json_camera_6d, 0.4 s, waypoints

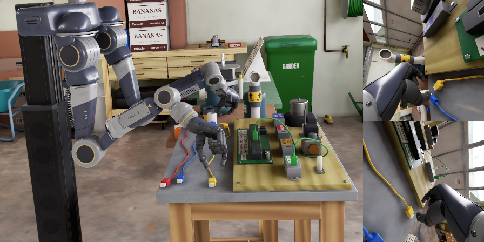R 95 120 1538, 12 94 -31, 99 -9 10, 18, tips 15 24 124, 16 70 125, 6 44 74, -10 40 66, -21 39 60. L 173 -33 2127, -21 71 67, -88 17 -45, 17, tips 15 -24 124, 15 -69 125, 6 -44 74, -10 -40 66, -21 -39 60. Base. Camera 556, -5 -97 -24
{"right": {"position": [0.095, 0.120, 1.538], "rotation": [-0.069, 0.320, 0.945, 0.990, -0.093, 0.104], "gripper": 0.018, "thumb": [0.015, 0.024, 0.124], "index": [0.016, 0.070, 0.125], "middle": [0.006, 0.044, 0.074], "ring": [-0.010, 0.040, 0.066], "little": [-0.021, 0.039, 0.060]}, "left": {"position": [0.173, -0.033, 2.127], "rotation": [0.431, 0.683, -0.590, -0.878, 0.166, -0.449], "gripper": 0.017, "thumb": [0.015, -0.024, 0.124], "index": [0.015, -0.069, 0.125], "middle": [0.006, -0.044, 0.074], "ring": [-0.010, -0.040, 0.066], "little": [-0.021, -0.039, 0.060]}, "base": [0.000, 0.000, 0.000]}

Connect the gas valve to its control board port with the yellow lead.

{"right": {"position": [0.096, 0.124, 1.539], "rotation": [-0.088, 0.337, 0.937, 0.989, -0.085, 0.124], "gripper": 0.018, "thumb": [0.015, 0.024, 0.124], "index": [0.015, 0.069, 0.125], "middle": [0.007, 0.044, 0.074], "ring": [-0.010, 0.041, 0.065], "little": [-0.021, 0.039, 0.060]}, "left": {"position": [0.173, -0.030, 2.130], "rotation": [0.431, 0.683, -0.589, -0.878, 0.168, -0.448], "gripper": 0.018, "thumb": [0.015, -0.024, 0.124], "index": [0.015, -0.069, 0.125], "middle": [0.006, -0.044, 0.074], "ring": [-0.010, -0.040, 0.066], "little": [-0.022, -0.040, 0.059]}, "base": [0.000, 0.000, 0.000]}
